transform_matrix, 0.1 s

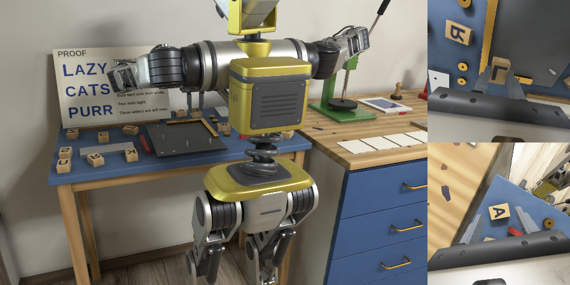R 242 -256 71, -25 -23 -94, -67 74 0, 66. L 419 50 81, 0 0 -100, 1 100 0, 33. Base. Camera -779 378 490, 87 -29 -41, -32 -95 1
right matrix: -0.699 -0.669 -0.253 0.242 -0.628 0.743 -0.230 -0.256 0.342 -0.002 -0.940 0.071; gripper: 0.066
left matrix: -1.000 0.006 -0.002 0.419 0.006 1.000 0.003 0.050 0.002 0.003 -1.000 0.081; gripper: 0.033
base: 0.000 0.000 0.000

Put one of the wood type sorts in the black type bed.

right matrix: -0.699 -0.669 -0.253 0.241 -0.628 0.743 -0.230 -0.255 0.342 -0.002 -0.940 0.071
left matrix: -1.000 -0.002 -0.001 0.419 -0.002 1.000 0.003 0.040 0.001 0.003 -1.000 0.081; gripper: 0.023
